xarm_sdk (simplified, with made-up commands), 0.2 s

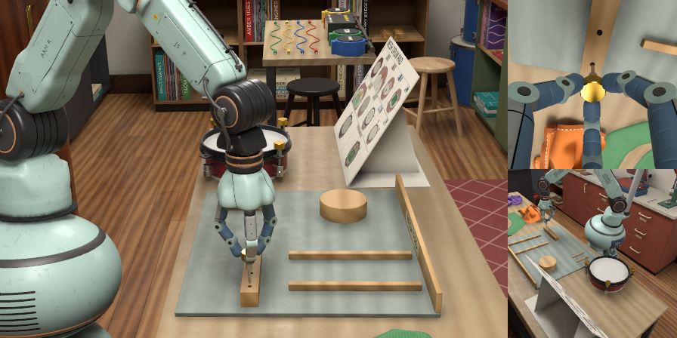R -280 -437 956, 0 -1 -100, -32 -95 1, 20, tips 0 -17 146, 16 10 146, -16 9 146. Base. Camera -1341 -509 1538, 92 5 -38, 4 -100 -3
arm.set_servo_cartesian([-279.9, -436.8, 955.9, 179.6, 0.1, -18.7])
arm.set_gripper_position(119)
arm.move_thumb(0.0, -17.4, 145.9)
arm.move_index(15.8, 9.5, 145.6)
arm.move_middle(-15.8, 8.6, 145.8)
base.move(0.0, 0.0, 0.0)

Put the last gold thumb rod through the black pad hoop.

arm.set_servo_cartesian([-279.9, -436.8, 974.9, 179.6, 0.1, -18.7])
arm.set_gripper_position(30)
arm.move_thumb(0.0, -3.4, 138.9)
arm.move_index(-1.2, -0.5, 135.6)
arm.move_middle(2.2, -1.4, 135.8)
base.move(0.1, 0.1, 0.0)
